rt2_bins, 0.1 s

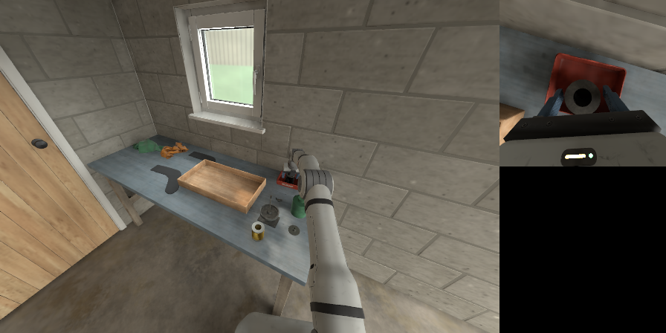R 882 21 55, 36 1 -93, 2 -100 0, 76. Base. Camera 11 162 727, 81 11 -58, 14 -99 0

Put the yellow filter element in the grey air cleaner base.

0 128 128 128 128 128 128 65 128 128 128
